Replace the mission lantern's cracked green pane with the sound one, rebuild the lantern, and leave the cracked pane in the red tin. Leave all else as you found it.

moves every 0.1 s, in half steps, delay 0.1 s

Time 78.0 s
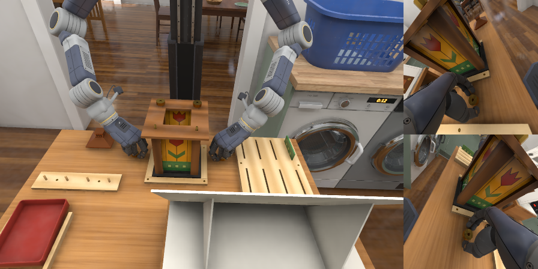C541 R450641387500600500594500466032t515523624i524570625m506570625r490540566l478539560e388567457 L525641387500600500594500534032t515477625i524430625m506430625r490459565l479460559e586566458

R491406508500482500500e462462487 L508406509500518500500e538460484
R490398510500476500500e459456480 L512398510501522498500e538456482
R487396513500474500500e465454477 L512396510501526498500e535456479
R486396512500472500500e469454475 L512396510500528500500e530454475
R487398510500472500500e474454471 L511396512502528501500l501500500e526452474
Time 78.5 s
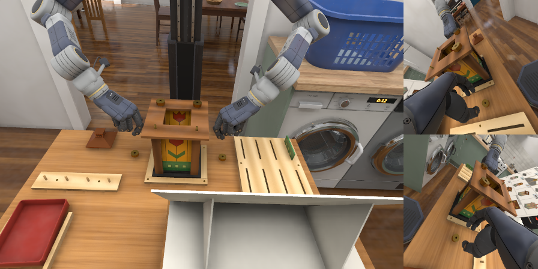C541 R447615389500600499599500485032t515523624i524570625m506570625r490540566l478539560e378556453 L528615389501600499599500515032t515477625i524430625m506430625r490460566l478461559e596554453

R494402511500474500500e479454468 L506402512502526501500e521454471
R504410514503476500500e485458465 L496410512500524500500e515458468
R527428514503482500500e496470461 L473426514500518500500e503468464
R553444514500488500500e510480456 L447446514502512501500e493480458
R576464515500492500500e520488449 L425464514502506501500e482490449
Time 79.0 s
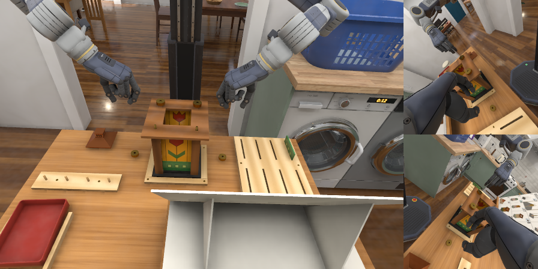C541 R450591392500600500600500506032t515523624i524570625m506570625r490540566l478539560e375546444 L525591392500600499600500493032t515477625i524430625m506430625r490460566l479461559e599544444

R590478516e530496444 L409478517500502500500e471496443
R590488516e535500446 L409490517e466500447
R578496514e534502455 L420498513e465502454
R549514509 L451512510
R521526506 L479524506
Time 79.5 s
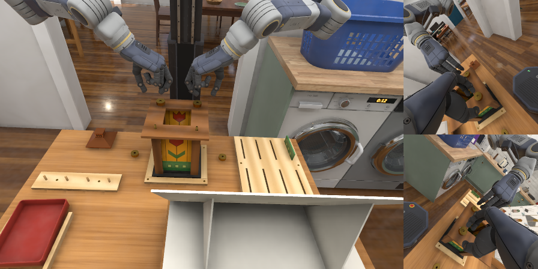C541 R472587395500600500600500509032t515523624i524570625m506570625r490540566l478539560e383546431 L502587395500600500600500491032t515477625i524430625m506430625r490460566l479461559e591544432

R506518505 L493518505
hold
Rm500504500 Lm501496500
Rm500504501
R502500501m500505501 L497502500m501495501
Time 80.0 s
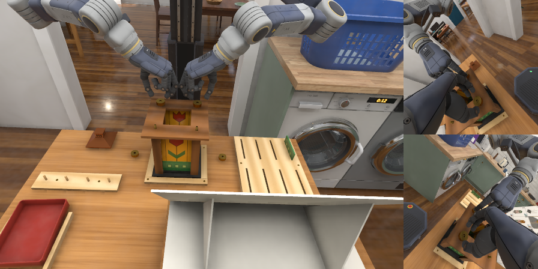C541 R473590396500600500600500509031t515523624i524570625m506568625r490540566l478539560e383548432 L501590396500600500600500492031t515477625i524430625m506433625r490460566l479461559e591546433

R502512501m500505501 L496514502m500494501
R503524503m500505500 L497524503m500494501
R503528503m500506500 L497528503
R502526504m500506501 L497526503m500494501
R503514503m500507501 L496516505m500493501
